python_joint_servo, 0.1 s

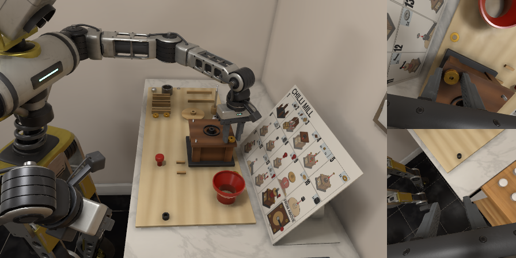R joints 111 78 -104 107 -59 78 -57, 397 -282 220, 5 50 -86, 100 -9 0, 42. L joints 89 23 -91 53 -90 88 -28, 592 198 123, 0 0 -100, -84 -54 0, 34. Torso joints 473. Camera 647 -587 706, -19 79 -58, 96 27 6
right.servo_j([1.939, 1.358, -1.811, 1.875, -1.026, 1.363, -0.991])
right.gripper.move(0.042)
left.servo_j([1.550, 0.407, -1.589, 0.921, -1.571, 1.535, -0.484])
left.gripper.move(0.034)
torso.move(0.473)

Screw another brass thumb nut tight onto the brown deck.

left.servo_j([1.549, 0.408, -1.586, 0.921, -1.575, 1.537, -0.030])
